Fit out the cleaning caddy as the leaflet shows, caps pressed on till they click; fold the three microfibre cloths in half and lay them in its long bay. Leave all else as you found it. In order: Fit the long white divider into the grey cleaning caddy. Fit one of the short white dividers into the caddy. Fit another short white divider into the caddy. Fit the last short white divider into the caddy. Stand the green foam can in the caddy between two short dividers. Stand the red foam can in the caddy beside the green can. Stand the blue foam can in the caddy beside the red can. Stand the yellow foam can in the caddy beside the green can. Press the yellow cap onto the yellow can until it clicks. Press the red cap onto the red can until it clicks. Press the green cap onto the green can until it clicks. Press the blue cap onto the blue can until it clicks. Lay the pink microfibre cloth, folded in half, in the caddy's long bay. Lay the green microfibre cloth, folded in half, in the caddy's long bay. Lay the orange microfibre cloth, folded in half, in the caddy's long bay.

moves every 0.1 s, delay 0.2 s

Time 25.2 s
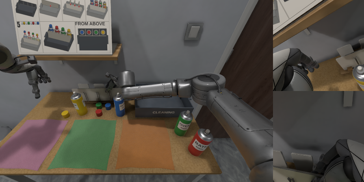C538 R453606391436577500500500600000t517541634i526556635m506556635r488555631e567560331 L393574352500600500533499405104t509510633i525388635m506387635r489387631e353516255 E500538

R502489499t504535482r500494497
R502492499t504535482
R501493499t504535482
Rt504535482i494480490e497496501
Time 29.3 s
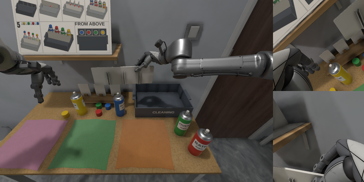C538 R502564380428569493483493598000t517541633i524557635m507556635r489555631e617526307 L416565335488599501505501400091t510503634i524396637m506395635r489394631e354513256 E500538

R515497499501490502500t502534483 L524493490500509503500t500498500i501492498m500501500r500502500
R515498496501488502500t502534483 L528493491501511504500t500499500i500496499m500502500r500502500e510488518
R517499495500485502500t502534483r500497499 L533492491501513505500t500500499i500504499m500504500r500504500
R519499495499483502500t502534483 L536491491502513505500t500498500i500509500m500504500
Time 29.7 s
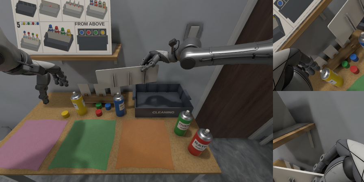C538 R509564379428567481467491594000t517541633i524557635m507556635r489554630e619522304 L427562330483599503491502400087t511497634i525391636m506397635r489398631e357509262 E500538

R518498494500482502500t502534483 L536492491502513504500t501496500i500509499m500505500r500504500
R514497493501483502500t502534483r500496498 L534492491502513504500t500493500i500501500m500502500
R510497493503484501500t501534483e493517509 L533492490502514504500t501484500i500504501m500505500r500503500
R505498492505484498500t501534483e490511510 L533492490501514505500t500499500i500502500m500502500r500503500e520484522
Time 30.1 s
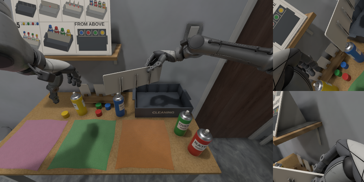C538 R516563376433565464445489583000t517541633i524557635m507556635r489555631e621538306 L441559327477597510471503404077t511495634i525401635m506403635r489402631e363503272 E500538

R500497492507485497500t501534483e488508511 L534492490501514505500t500501500m500504500r500504500e523483522
R499497492508486497500t501534483 L534492491502513504500i500501499
R498497491508486496500t501534483 L534492491502513504500t500499500i500504500m500504500r500504500
R498497491508486496500t501534483 L533492490502514504500i500505500
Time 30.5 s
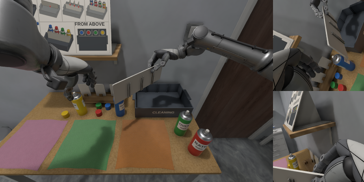C538 R518562373444570457428483567000t517541633i524557635m507556635r489554630e618541310 L456556323472594518452502413070t512490634i525403636m506406635r489406631e373496281 E500538

R498497491508486497500t501534483 L533493491502514504500t501496500i500505500m500504500r500504500
R498497492508486497500t501534483m498492496 L533494493502513504500i500505500e527487518
R497496492508486496500t501534483 L533496495502513504500t500493500r500503500
R498496491508487496500t501534483m499492496 L533499500503513503500t501483498i500509499m500505499
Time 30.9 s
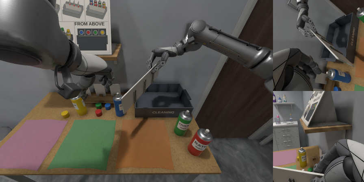C538 R518562370457579456415480548000t517541633i524557635m507556635r489555630e614541313 L471553320470592527435501424063t512488634i525409635m506410635r489410631e385490290 E500538

R497497491508487496500t501534483i496477488 L533502506503513502500t500499500i500502500m500503500r500502500
R497497491508486497500t501534483 L533505508503513501500t500499500i500502500
R497497491508486497500t501534483r500497499 L533506509504513501500t499506501m500501501r500502500
R498496491508486496500t501534483 L532506509504513501500i500501500m500501500e522504518
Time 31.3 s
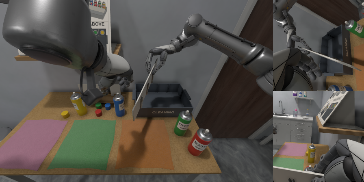C538 R518562366472587460405481524000t517541633i524557635m506556635r489554630e609541316 L487553322473589537420500441051t513481634i525414635m506414635r489413631e397488298 E500538

R498496490508486496500t501534483e488492506 L532505509504513501500t500501500i500502500m500502500r500502500e521505517
R497497490509487497500t501534483 L532505509504513501500t500496500r500502500e520507517
R497497490509487497500t500534483 L533505510503513500500t500498500m500502500e520509517
R498497490508486496500t500534483r501496498 L533505510503513500500t500498500i500501500m500501500r500502500
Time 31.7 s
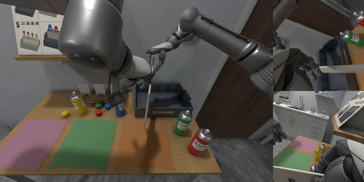C538 R517561363483592466401484504000t517541633i523557635m506556635r488555631e605538318 L500555326477586546411500455051t513482634i525415635m506416635r489414631e408489306 E500538

R498497491507487496500t500534483 L531505510504513501500t500494499i500504500m500502500r500503500
R498497492507489497500t500534483 L527505509504512501500t500501500i501500500m501500500
R498497492506490497500t500534483r500497499 L523504507503510500500t500496500i500502500m500502500
R498497493504492497500t500533483r500498499 L517502505502507500500t500502500m500501500
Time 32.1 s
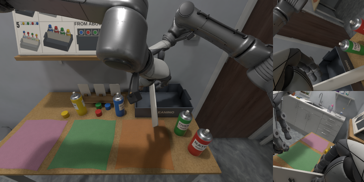C538 R517561360494597476402490483000t517541633i523557635m506556635r489554631e602536319 L515558331485583553404500473044t514478634i525418635m506418635r489417631e417492312 E500538

R498497495503495498500t500533483 L511501503501505500500t500501500
Rt500533483r500497499
Rt500533483
Rt500533483 L499499499
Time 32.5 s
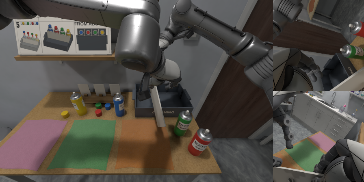C538 R517560358499598482404494473000t517541633i523557635m506556635r489555631e601535320 L522559333490582556401499483044t514479634i525419635m506419635r489418631e420494314 E500538

Rt500533483
Rt499533483
Rt499533483
R498499499t499533483 L499499498
Rt499533483
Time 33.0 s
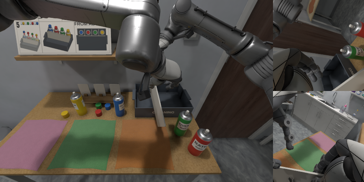C538 R517560358499598481404494473000t517541633i523557635m506556635r489555631e601535320 L522559333490582556401500483044t514479634i525419635m506419635r489418631e420495314 E500538

Rt499533483 L499498498
Rt499533483
Rt499533484
Rt499533484
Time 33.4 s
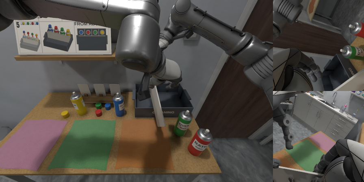C538 R517560358499598481404494473000t517541633i523557635m506556635r489555631e600535320 L522559333490582556401500483044t514479634i525419635m506419635r489418631e420494314 E500538

Rt499533484 L499501501t500498500i500501500m500501500r500501500
Rt499533484 L499503503t500493499i500504499m500502499r500503500
Rt499533483 L498505506500500499500t500498500i500503500m500503500
Rt499533483 L497507510500499499500t500495500i500503500m500502500r500505500
Rt498533484 L497509512500499499500t501487497i499507499m500504499
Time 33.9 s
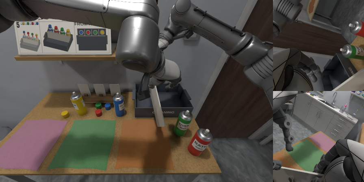C538 R517560358499598481404494473000t517541633i523557635m506556635r489555631e600535320 L522560335490582556401500483038t514475634i525422635m506420635r489420631e419496315 E500538

Rt498533484 L497511513t500499500i500501500m500502500
Rt498533484 L497512511500500499500r500502500
Rt498533484 L498511509t499499500i500501500m500501500
Rt498533484 L498509506t500502501i500500501m500501501
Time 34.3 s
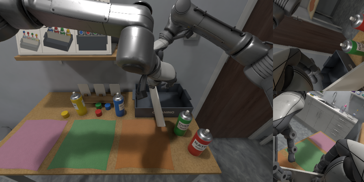C538 R517560358499598481404494473000t517541633i523557635m506556635r489555631e600535320 L521565340491583556402501482032t515471633i524424635m506423635r489424631e418500317 E500538

Rt498533484 L498506503i500499500m500500501
Rt498533484 L499503501t500493499i500504500m500503500
Rt498533484 Lt500501500i500502500m500502500
Rt498533484 Lt500496499m500502499
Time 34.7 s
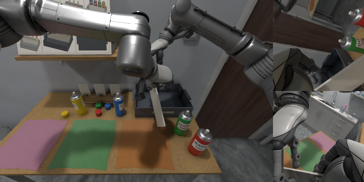C538 R517560358499598481404494473000t517541633i523557635m506556635r489555631e601535320 L521568343491583556402502482031t515471634i524425635m506424636r489425631e418503318 E500538

Rt498533484 Lt499504501m500501500
Rt498533484
Rt497533484 Lt500500501i500504500m500503500r500504500
R499499498t497533484 Lt501496500i500505500m500505500r500505500
Rt497533484 Lt501495500i500505500r500505500
Rt497533484 Lt501495500i500505500m500505500r500505500
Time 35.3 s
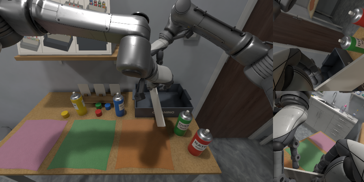C538 R516560358499598481404494473000t517541633i523557635m506556635r489555631e601535320 L521568343491583556402502482024t515470634i524430635m506429635r489428631e418503318 E500538

Rt497533484 Lt501496500m500505500r500505500
Rt497533484 Lt500497499i500502499m500501500
Rt497533484 Lt501488497i499507498m500503499
Rt497533484 Lt500499500i500501500m501500500r500501500
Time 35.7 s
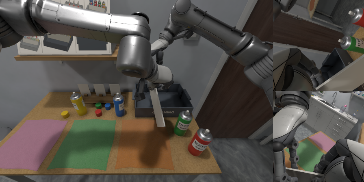C538 R516560358499598481404494473000t517541633i523557635m506556635r489555631e601535320 L521568343491583556402502482014t516465634i524434635m506434635r489434631e418503318 E500538

Rt497533484 Lt500492498i500505499m500503499r500504500
Rt497533484i496478489r500496498 Lt501483493i499509497m500506498r500505500
Rt497533484 Lt504469485i498518493m499511496r500505500
Rt497533484i496479489 Lt503472485i498517492
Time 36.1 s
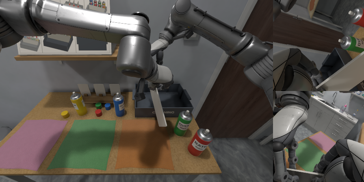C538 R517560358499598481404494473000t517541633i524557635m506556635r489555631e601535320 L521568343491583556402502482005t517459633i524439634m507436635r489437631e418503318 E500538

Rt497533484i495481491 Lt502473487i497519492m500508497r500503500
Rt497534483 Lt502473487r500506497
Rt497533483i496480490 Lt502473486r500506497
Rt497533484i497478489 Lt503471485i498520491m499509496
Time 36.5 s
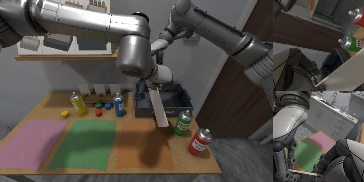C538 R517560358499598481404494473000t517541634i523556635m506556635r489556631e601535320 L521568343491583556402502482000t518455632i523440634m507440634r489440632e418503318 E500538

Rt496533484 Lt503471485r500504499
Rt496533484 L499499499500499500500t503471486
Rt496533484i496479489 Lt503471485
Rt498531486i496480490 Lt502471485r500505498
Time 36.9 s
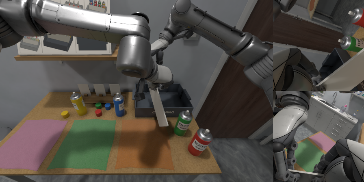C538 R516560358499598481404494473000t517541633i524556635m506556635r489555631e600535320 L521568343491583556402502482000t518455632i522440634m506440634r489441631e418503318 E500538

Rt497516494i498490496m500496498r500498499 Lt502471485
Rt500500499i499500500m500500501r500501500 Lt502471485
Rt500499500i500501500m500501500 Lt502471486
Ri500501500r500501500 Lt502471486
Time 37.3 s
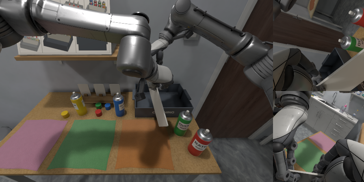C538 R516560358499598481404494473000t517540634i525556636m507556635r489556631e600535320 L521568343491583556402502482000t518455632i522440635m506440634r489441631e418503318 E500538

Rm500501499r500501500 Lt502472486
Rt500499500i500501500m500501500r500502500 Lt502472485
Rt499495499i500506499m500506499r500505500 Lt501472485
Rt499492500i500514500m500511500r500509500 Lt501472486
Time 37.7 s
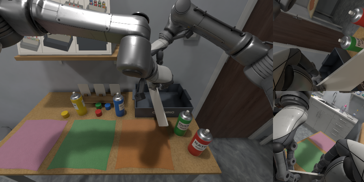C538 R516560358499598481404494473004t517539634i525559636m507559635r489558632e600535320 L521568343491583555402502481000t518455632i522440635m506440634r489441631e418503318 E500538

Rt498490500i500515499m500515499r500510500 Lt501472486
Rt498489501i500512500m500513500r500515500 Lt501472486i499521490
Rt499493501m500507500r500511500 Lt501472486
Rt500497500i500502500r500506500 Lt501472486
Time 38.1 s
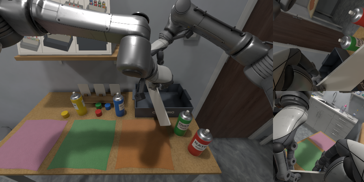C538 R517560358499598481404494473029t515528634i525574635m507573635r489570632e601535320 L520568343491583555402502481000t518455632i522439635m506441634r489443631e418503318 E500538

Lt501472486r500502499
Rt500501500 Lt500472486
Lt500472486
Lt500472486
Lt500472486i499522490
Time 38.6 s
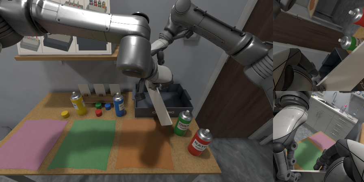C538 R517560358499598481404494473034t514526634i525576635m507576635r489576632e601535320 L520568343491583555402502481000t518455632i522439635m506441634r489443631e418503318 E500538

Lt500472486
Rt500499500 Lt500472486i498521490
R500496498 L500499498t500471485i495517492r500505498
R500490496m500501500r500501500 Lt500471485i495516492
R500483495t500499500i500501500 Lt500471485i496518491
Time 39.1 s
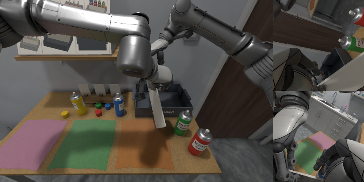C538 R517560358499598481404494473034t514526634i525576635m507576635r489576632e601535320 L520568343491583555402502481000t518456633i526441635m506440634r489440632e418503318 E500538

R500477493 Lt500471485i494516492
R501473492t500498500i500503500m500502500r500502500e497486499 Lt500471485i495517491
R503471493t500499500i500501500m500501500r500501500e498483497 Lt500472486i496519491
R511476496501501500500t499497500i500503500m500504500r500504500 Lt500472486i497521490
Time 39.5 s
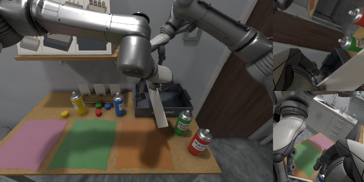C538 R517552356499598481404494473036t514524634i525577635m507577635r489577632e600530319 L521568343491583555402502481000t518455632i524440635m506440634r489441631e418503318 E500538

R521484501502503499500t500499500i500500501m500501500r500500499 Lt500472486m500509495
R528489504502504499500t499496500i500503500m500503500r500503500 Lt499473486i502523489r500501500
R531491506502505499500t500499500i501500500m500499500r500500499 Lt499473486m500507496r500502499
R532492506502505499500t499497500i500503500m500503500r500504500 Lt499473486
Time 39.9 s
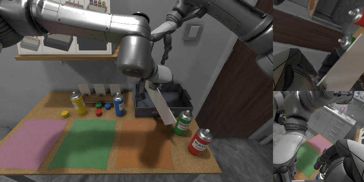C538 R524543356499599484403495476041t514522634i525579636m507580635r489580631e605526315 L521568343491583555402502481000t518455632i518440634m506442633r489445630e418503319 E500538

R532492506502505499500t500501500i500501500m500501500r500501500 Lt498473486i499520490r500505498
R531492506502505498500t500497500i500504500m500504500r500503500e513495489 L499497500498500500500t498472486i498519491
R530492506503505498500t500500499i500501500m500501500r500501500e511495491 L499495501496499499500t498472486
R530492506503504499500t499497500i500503500m500503500r500503500e510497492 L499493502493498498500t498472486i499520490
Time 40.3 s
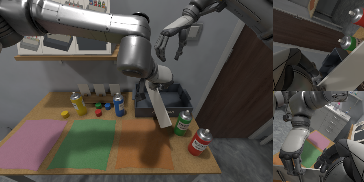C538 R538540359499599486401497483045t514521634i525581636m507582635r489582631e612524310 L521568343491583555402502481000t518456632i522440634m506441634r489443631e418503318 E500538

R530493506502504499500t500499500i500501500m500501500r500501500e509497492 L499491504491497497500t498472486
R530495507502506499500t499496500i500503500m500503500r500503500 L498490505489496497500t498472486i498519491m500507497
R530500507502507498500t500499500i500501500m500501500r500501500 L498488506486495497500t498471486i495516493r500507497
R530505508502507498500t499497500i500503500m500503500r500503500 L499486506485495496500t498470485i494513494e495509503
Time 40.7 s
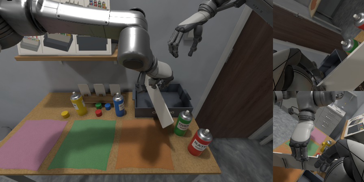C538 R552538362500600490400499490050t513518634i525584635m507584635r489585631e618523305 L521566344491589545403502477000t517457633i528442634m506441634r489442631e415504319 E500538

R529508509502508499500t499494500i500506500m500505500r500506500 L499489504488496496500t499470485e496525510
R520507506501507500500 L498494502494498498500t499471485i495517492e497534514
R508503502 Lt498471486
Ri500501500 Lt498471486i496519491
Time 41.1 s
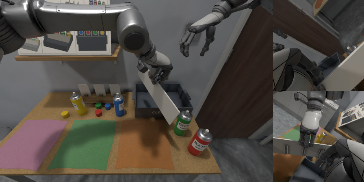C538 R565540367500600493400500502059t512513634i525589636m507589635r489589631e623525301 L520562346493596526404501471000t518456633i526440635m506442634r489444631e413513322 E500538

R498498497501500499500 Lt498471486
Lt498471485
R499499499 Lt499469485i492512494m500506497r500508496
R502501501500501500500 L500499501500498499500t499468484
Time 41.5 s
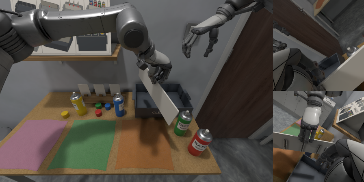C538 R566541367500600493400500503063t512511634i525591636m507590635r489591631e623525300 L520562346493596526404501471000t517458633i531444634m506442634r489442632e413514323 E500538

R507503502500502500500 L500498503500496499500t499469484i492513494
R513505503501504500500t500499500i500501500m500502500r500501500 L501496504499494499500t499470485i495518491r500505498
R519506505501506500500t500500499i499500500m500501500r500500501 L502495506499491498500t499471485i496521490
R523508507502507499500t500498500i500502500m500503500r500502500 L502495508499489498500t499472486
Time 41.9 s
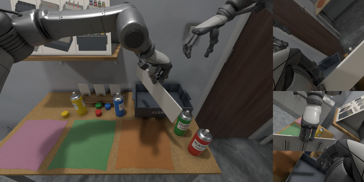C538 R570542368500600494400500507064t512511634i525591636m507591635r489592631e625526299 L521561348493597524406502466000t518456633i526439635m506442634r489446630e414513322 E500538

R526509508502508499500t500499500i500501500m499500500r500499500 L502495510498488498500t499471486i494518491r501507497
R527510509502508500500t499497500i500503500m500503500r500503500 L503495510498487498500t499472486i500521490r500504498
R528510509502509500500t500500501i500501500m499500500r500501500e507503493 L503494510499486497500t499471486i501523490r500502499
R528510509502509499500t499497500i500503500m500504500r500504500e506503493 L502494510499486497500t498471485i502523489m500506497
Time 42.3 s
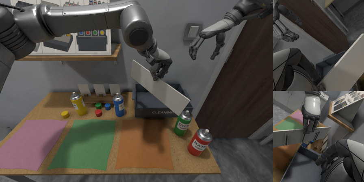C538 R581547372499600496402500518067t512509634i525593636m506592635r489592631e629528295 L522560352492598520414504449000t518456632i518440634m506443633r489447629e418511322 E500538

R527510508502509499500t500499500i501500500m500501500r500501500e505503496 L502494510499487498500t498471485i501523489
R527510509502508499500t499497500i500503500m500504500r500503500 L502495511499487498500t498470485i497519491r500505497
R528511509502508499500t500499500i500501500m500501500r500501500 L503496512498486498500t498470485r500507497
R527512508502509499500t499496500i500504500m500504500r500504500 L504498514499487498500t498470485
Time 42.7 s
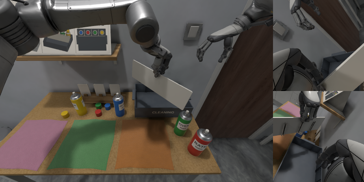C538 R594552377500600498405500531072t511507634i525595636m506595635r489596631e632529292 L524558357492598516427505432000t517457633i524441634m506442634r488444631e422508322 E500538

R525512507501509499500i500503500 L506500516500487498500t498470485r501506497
R522516506501510499500m500502500 L506502517500487498500t498470485r501507497
R517522505501510500500 L507504519500487499500t498470485
R515526503501510500500 L507504520500486499500t498470485
